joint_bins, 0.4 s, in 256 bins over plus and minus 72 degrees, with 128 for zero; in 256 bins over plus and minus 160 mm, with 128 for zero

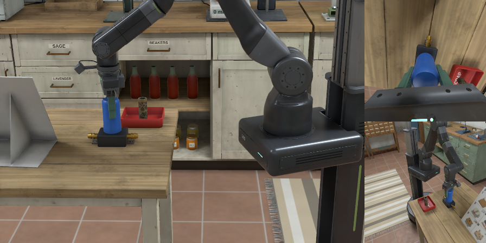R joints 18 46 80 1 54 167, 562 -213 109, 0 0 -100, -8 -100 0, 53. Torso joints 471. Camera 853 1530 798, -26 -88 -38, -96 29 -2

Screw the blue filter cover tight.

128 128 128 128 128 120 164 128
